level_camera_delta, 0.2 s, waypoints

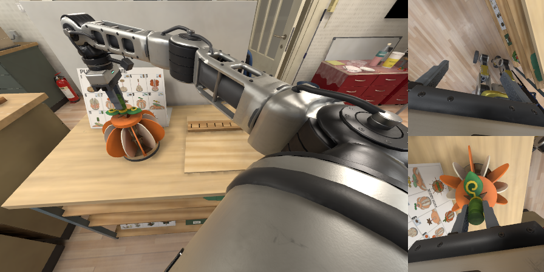R -302 262 428, 0 100 0, 13 0 -99, 28. L -345 201 -105, 0 100 0, 67 0 74, 110. Base. Head -48 45. Camera 503, 0 71 71, 100 0 0

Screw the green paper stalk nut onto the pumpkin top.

R500500500500500500490 L500500500 B500500500
